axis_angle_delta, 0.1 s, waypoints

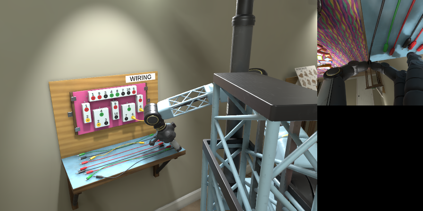R -207 651 781, 45 36 -82, -42 89 16, 4, tips 0 -17 158, 30 107 171, 0 11 161, -30 104 173. Base. Camera -316 -412 1342, 2 96 -29, 100 -2 -1

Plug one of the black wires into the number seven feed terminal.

position: 0.4 -1.3 0.6; rotation: -0.65 -0.61 -0.46 0.4; gripper: 0.0; thumb: 0.0 1.0 -0.6; index: 0.0 -0.4 0.2; middle: 0.0 -1.6 -1.0; ring: 0.0 0.3 -0.2
base: 0.0 0.0 0.0
